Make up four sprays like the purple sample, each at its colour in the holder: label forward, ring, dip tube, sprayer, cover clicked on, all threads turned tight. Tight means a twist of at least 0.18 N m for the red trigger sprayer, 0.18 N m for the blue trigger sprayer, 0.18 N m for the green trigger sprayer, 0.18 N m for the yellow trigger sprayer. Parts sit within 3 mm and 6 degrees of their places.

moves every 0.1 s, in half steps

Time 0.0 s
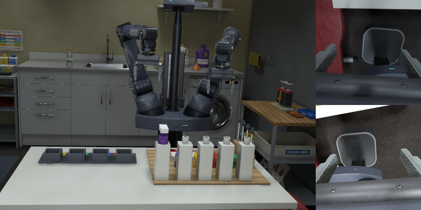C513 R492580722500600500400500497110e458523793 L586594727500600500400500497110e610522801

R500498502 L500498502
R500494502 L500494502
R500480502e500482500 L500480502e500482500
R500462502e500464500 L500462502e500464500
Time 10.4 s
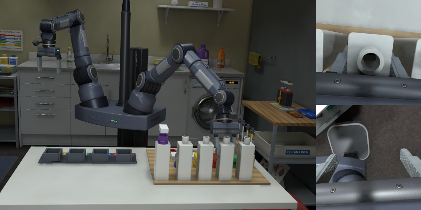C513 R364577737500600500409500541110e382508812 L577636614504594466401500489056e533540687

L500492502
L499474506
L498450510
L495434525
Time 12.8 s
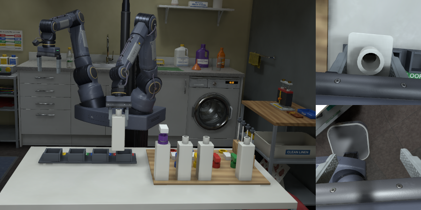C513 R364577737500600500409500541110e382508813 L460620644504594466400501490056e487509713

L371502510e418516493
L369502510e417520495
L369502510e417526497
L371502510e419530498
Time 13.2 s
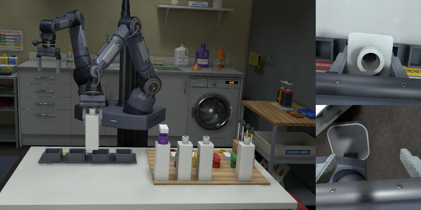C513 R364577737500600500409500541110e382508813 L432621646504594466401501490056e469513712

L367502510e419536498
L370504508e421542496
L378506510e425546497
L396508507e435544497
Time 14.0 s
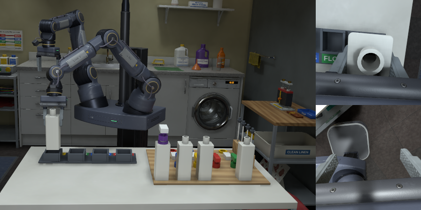C513 R364577737500600500409500541110e382508813 L391624648504594466400501490056e443529711

Le496504497
hold
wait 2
L504498501
L506498499
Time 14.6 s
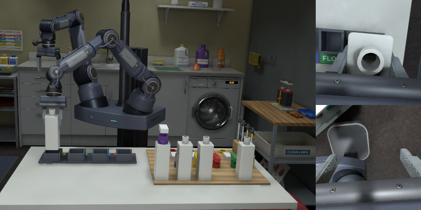C513 R364577737500600500409500541110e382508813 L391624648504594466400500490056e442529711

L508498500
hold
hold
L502500500
L502506500498500500500
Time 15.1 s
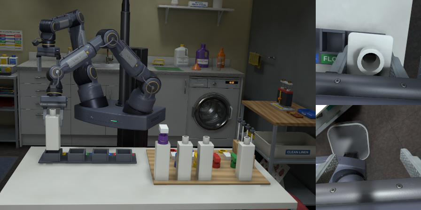C513 R364577737500600500409500541110e382508813 L392624648504594466400500490056e443529711

L500514498
L500520500
L502522500
L504526501
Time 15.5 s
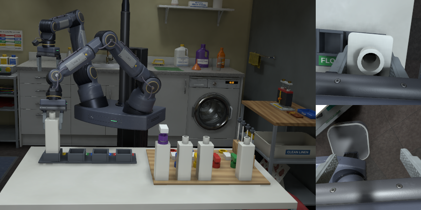C513 R364577737500600500409500541110e382508813 L392628648504594465400501490056e441531711

L504530501
L502528500
L502522500
L502514502
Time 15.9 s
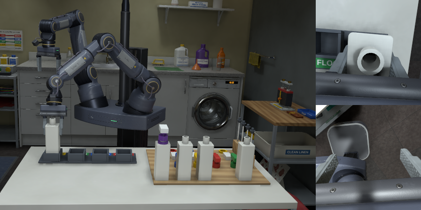C513 R364577737500600500409500541110e382508813 L392635648504594465400501490056e439534710

L502508502
L502502500
hold
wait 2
L504498501500500500515
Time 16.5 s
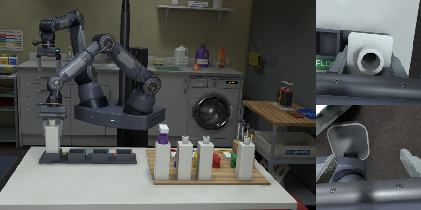C513 R364577737500600500409500541110e382508813 L392636648504594466400501490056e438535709

hold
hold
hold
hold
hold
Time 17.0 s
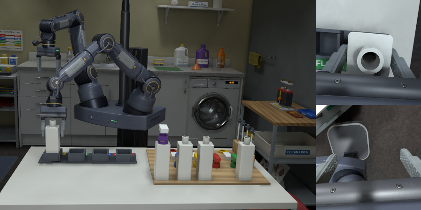C513 R364577737500600500409500541110e382508813 L392636648504594466400501490071e438535709

hold
hold
L500476510
L500452520500500500486
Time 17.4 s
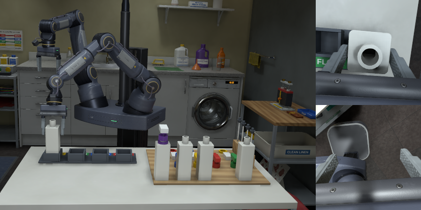C513 R364577737500600500409500541110e382508813 L391632649504594465400501490071e439534710

L501434527
L508430530
L524438533
L545454538
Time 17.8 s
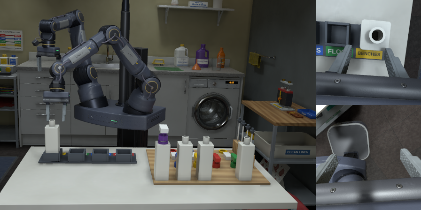C513 R364577737500600500409500541110e382508813 L395619656504594465400501490057e445525716

L573474541500502500500
L597490544502504498500
L617506544504506499500
L627516540504510499500
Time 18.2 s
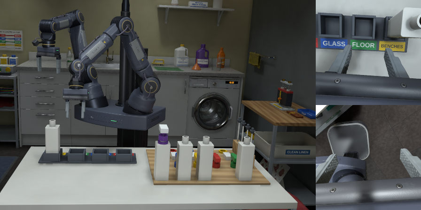C513 R364577737500600500409500541110e382508813 L416618665503594467400501494057e459513722

L628520534507514497500
L629522528509516496500
L628522524509516496500
L630522523509518498500
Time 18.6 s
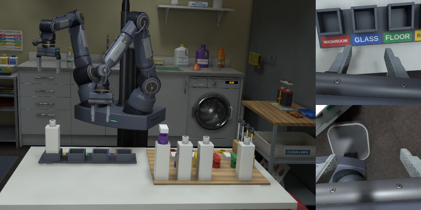C513 R364577737500600500409500541110e382508812 L444623671501596472400503507057e478507722

L631520521509520498500
L631522519511522496500
L629522518511522496500
L629522520511522496500
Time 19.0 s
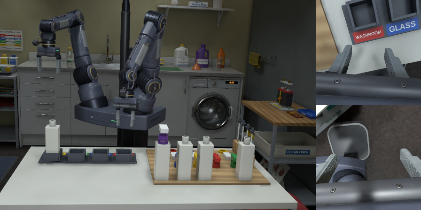C513 R364577737500600500409500541110e382508812 L472628675498598480403503524057e498506721

L630524523511524494500
L630524524511524494500
L630524523509524496500
L630522523509524496500
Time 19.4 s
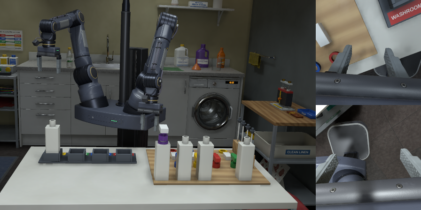C513 R364577737500600500409500541110e382508812 L497633679498599487408503539057e513507724

L630522523511522496500
L632524521511520496500
L629524520509520496500
L631524519507518495500
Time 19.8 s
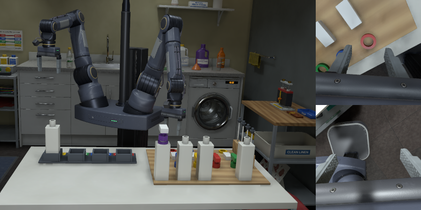C513 R364577737500600500409500541110e382508813 L525638684498600494415501553057e519509721

L633524519507516495500
L633524519507514497500
L632522521505512497500
L632522521503508496500
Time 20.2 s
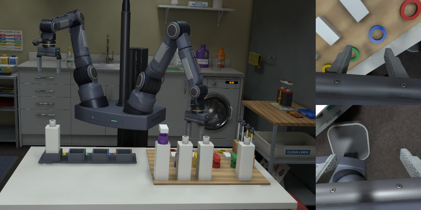C513 R364577737500600500409500541110e382508813 L558644688500600499422500562057e527515714

L631522521
L620522521500502500500
L607518518
L589514514
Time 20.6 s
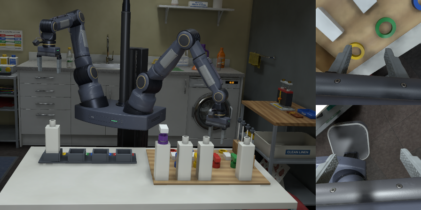C513 R364577737500600500409500541110e382508813 L583648692499600500422500563057e539525710

L561510510
R498500502 L541506508
L520502504
hold
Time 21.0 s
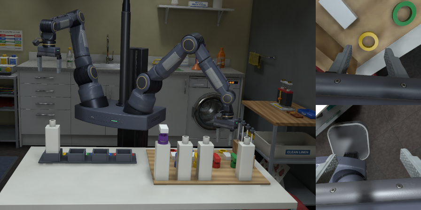C513 R364577737500600500409500541110e382508812 L590650693500600500422500563057e545529709

hold
L500498502
L500502502
L498520500
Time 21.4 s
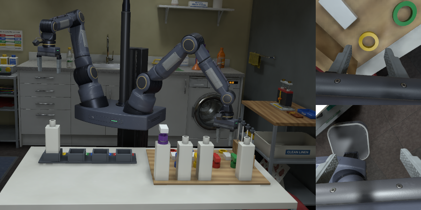C513 R364577737500600500409500541110e382508812 L591650693500600500422500563057e545530709

L496538499500500498500
L498540500
L498536502
L500526502
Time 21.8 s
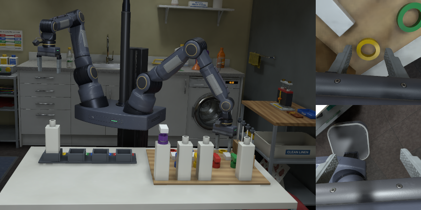C513 R364577737500600500409500541110e382508812 L590659693501600500422500563057e548535706

L500514502
L498506500
hold
hold
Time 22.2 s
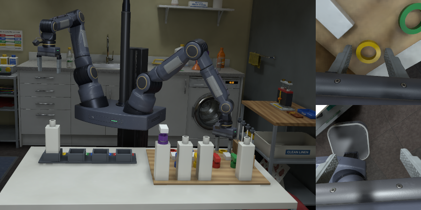C513 R364577737500600500409500541110e382508812 L590661693501600500422501563057e549536706

L500498502500502500476
hold
hold
hold
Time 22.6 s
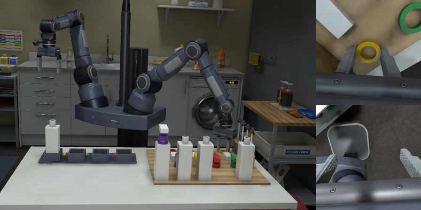C513 R364577737500600500409500541110e382508812 L590661693501600500423500564041e549536706

hold
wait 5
L496498501
hold
hold
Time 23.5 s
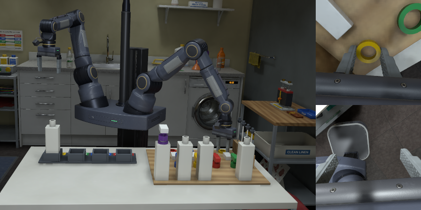C513 R364577737500600500409500541110e382508812 L590661693501600500423500564041e549536706

hold
L492484500
L482472498
L458470494
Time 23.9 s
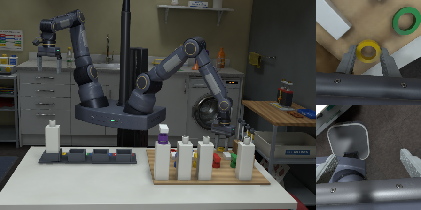C513 R364577737500600500409500541110e382508812 L587657692501600500423501564041e547534706

L433472488
L408472483
L390470478500500502500
L380468476497500504500
